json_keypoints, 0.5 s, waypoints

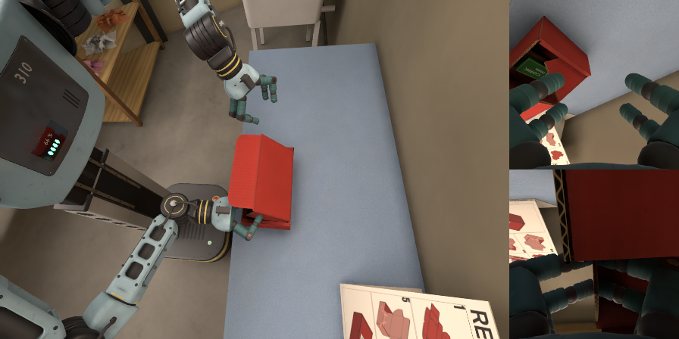R 497 -102 99, 98 2 -22, -1 100 3, 0, tips 19 -6 108, 19 6 108, -19 7 108, -19 -5 107. L 476 166 175, 44 -16 -88, 59 79 16, 57, tips 19 37 119, 19 -36 119, -19 -37 119, -19 36 119. Base. Camera 547 -218 682, -14 38 -91, 99 8 -12
{"right": {"points": [380.1, -104.5, 125.6, 497.3, -112.3, 99.1, 497.0, -92.3, 99.7], "thumb": [18.6, -6.0, 107.9], "index": [18.6, 6.5, 107.9], "middle": [-18.6, 7.1, 107.7], "ring": [-18.6, -5.3, 107.3]}, "left": {"points": [422.5, 185.1, 280.8, 498.5, 196.7, 181.0, 453.1, 136.2, 168.8], "thumb": [18.6, 36.9, 118.8], "index": [18.6, -35.9, 118.6], "middle": [-18.6, -36.8, 118.8], "ring": [-18.6, 36.3, 118.8]}, "base": [0.0, 0.0, 0.000]}

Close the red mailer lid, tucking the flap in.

{"right": {"points": [380.6, -105.2, 124.2, 497.6, -112.8, 97.1, 497.4, -92.8, 97.8], "thumb": [18.6, 4.3, 100.6], "index": [18.6, -9.9, 92.3], "middle": [-18.6, -9.7, 90.8], "ring": [-18.6, 8.8, 95.1]}, "left": {"points": [494.8, 57.2, 329.2, 528.5, 58.0, 207.7, 453.0, 43.2, 211.1], "thumb": [18.5, 37.1, 119.0], "index": [18.6, -36.4, 118.4], "middle": [-18.6, -37.0, 118.6], "ring": [-18.6, 36.6, 118.9]}, "base": [0.1, 0.0, 0.000]}
